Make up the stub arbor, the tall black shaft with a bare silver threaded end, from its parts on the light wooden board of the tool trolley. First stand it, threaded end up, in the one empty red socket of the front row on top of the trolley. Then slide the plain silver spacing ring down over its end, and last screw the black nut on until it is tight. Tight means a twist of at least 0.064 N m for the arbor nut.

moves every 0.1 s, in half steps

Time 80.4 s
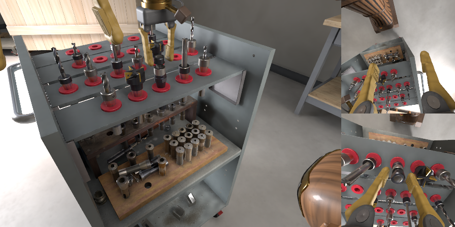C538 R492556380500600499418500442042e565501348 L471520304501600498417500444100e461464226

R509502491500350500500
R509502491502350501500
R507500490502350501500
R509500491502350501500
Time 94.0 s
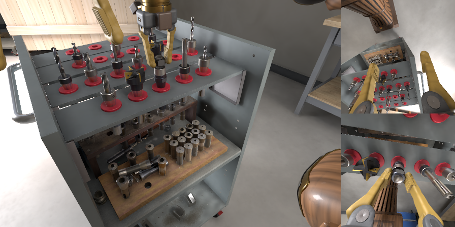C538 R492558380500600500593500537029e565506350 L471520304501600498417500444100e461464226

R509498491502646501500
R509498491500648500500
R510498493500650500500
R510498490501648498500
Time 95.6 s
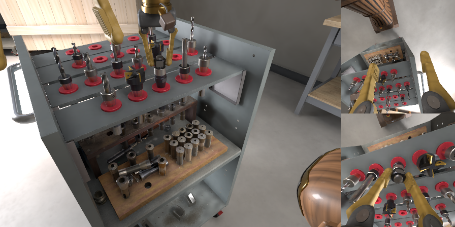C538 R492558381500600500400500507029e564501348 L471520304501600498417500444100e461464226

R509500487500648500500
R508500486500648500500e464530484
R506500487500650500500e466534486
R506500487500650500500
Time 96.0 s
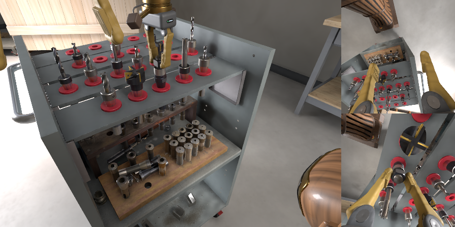C538 R492558381500600500443500582029e564500347 L471520304501600498417499444100e461464226

R506500487500642500500
R508498489500598500500
R508498489500550500500
hold
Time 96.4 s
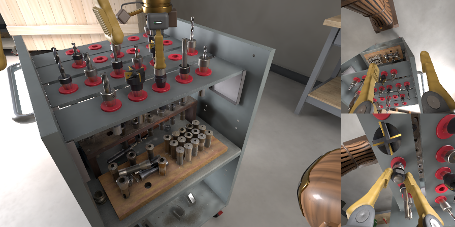C538 R492558381500600500494500600029e564498346 L471520304501600498417500444100e461464226

hold
hold
R508498489500450500513
R508498489500400500500
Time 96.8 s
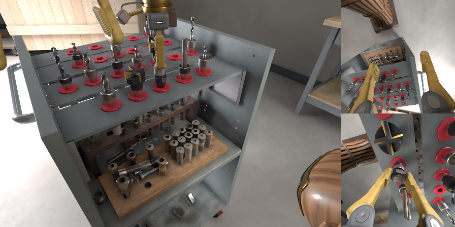C538 R492558380500600500482500598034e564498346 L471520304501600498417500444100e461464226

R508498489500360500500e471548496
R510502493500350500500e467552498
R510504493500350500500e468552500
R510504493501350498500
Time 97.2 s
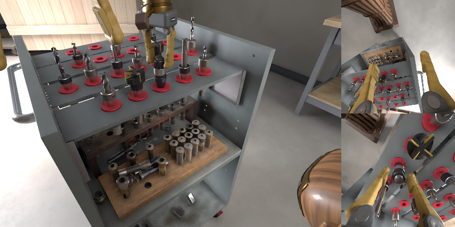C538 R492558380500600500412500548042e564500348 L471520304501600498417500444100e461464226

R509502491501350498500
R509500491500350500500
R507500493500350500500
R509500491500350500500
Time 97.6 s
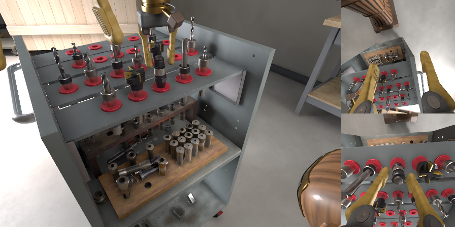C538 R492558380500600500408500462042e565501348 L471520304501600498417500444100e461464226

R509500491500350500500e468544490
R509500491500350500500
R510502493500350500500
R507502493500350500500
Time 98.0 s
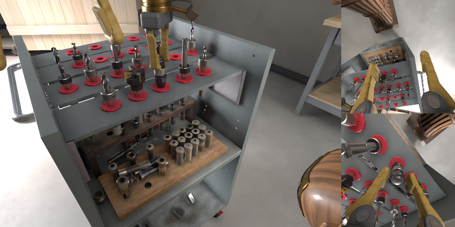C538 R492558380500600499472499404042e565503349 L471520304501600498417500444100e461464226

R507500490502350501500
R507500490502350501500e466538488
R509500491502350501500
R509502494500350500500
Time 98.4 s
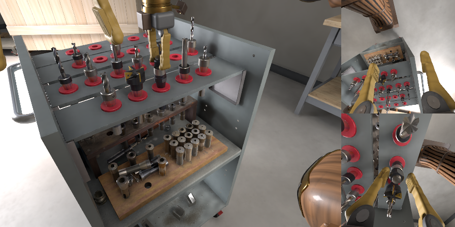C538 R492558380500600500558500419042e565504350 L471520304501600498417500444100e461464226

R507500493500350500500
R507498493500350500500
R507498493500350500500
R509500494500350500500e467536484
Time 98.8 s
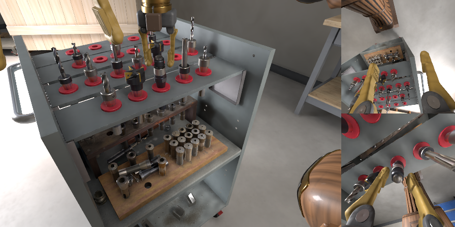C538 R492558380500600500600500495042e565505350 L471520304501600498417500444100e461464226

R507500493502350501500e466536488
R509502491500358500478
R509502491500400500500
hold
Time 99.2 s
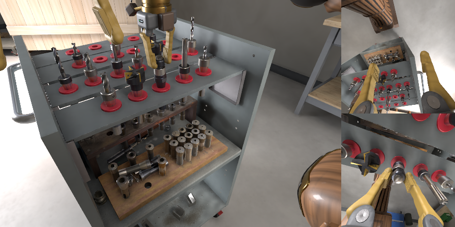C538 R492558380501600500577500564030e565507351 L471520304501600498417500444100e461464226

hold
R507500490500506500500
R507500490500548500500
R507500490500596500500
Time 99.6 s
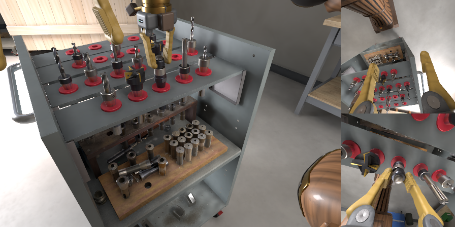C538 R492558380501600500584500554029e565506350 L471520304501600498417500444100e461464226

R509500491502632501500
R509500491502646501500e467520484
R509500491500650500500e466526483
R510500493500650500500e463528483
